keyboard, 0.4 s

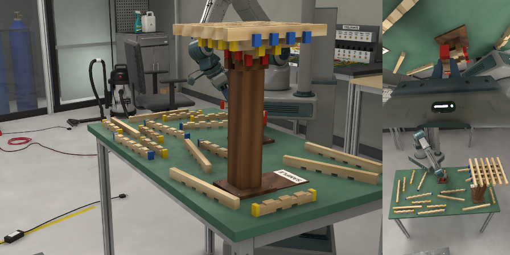R 142 353 1658, 50 87 6, -15 1 99, 17. Base. Camera 1293, 0 26 97, 100 1 0

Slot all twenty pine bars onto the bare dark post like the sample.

> d47 f9 w52 q16 x17
